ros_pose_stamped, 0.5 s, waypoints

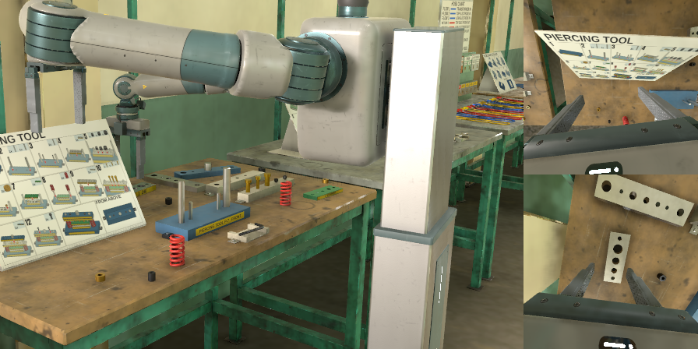R 803 -195 68, 0 0 -100, -100 0 0, 76. L 644 258 302, 0 0 -100, 0 -100 0, 128. Base. Camera -440 1418 579, 43 -87 -24, -89 -45 3
right_pose: {position: {x: 0.8031, y: -0.1946, z: 0.0685}, orientation: {x: -0.706, y: 0.708, z: -0.001, w: 0.001}}
right_gripper: {position: 0.0756}
left_pose: {position: {x: 0.6443, y: 0.2583, z: 0.3018}, orientation: {x: -1.000, y: -0.001, z: 0.000, w: 0.000}}
left_gripper: {position: 0.1280}
base: {forward: 0.0000, left: 0.0000, turn_left: 0.000}

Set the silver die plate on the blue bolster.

right_pose: {position: {x: 0.8061, y: -0.1941, z: 0.0650}, orientation: {x: -0.705, y: 0.709, z: -0.003, w: 0.000}}
left_pose: {position: {x: 0.6488, y: 0.2583, z: 0.2989}, orientation: {x: -1.000, y: -0.001, z: 0.001, w: 0.000}}
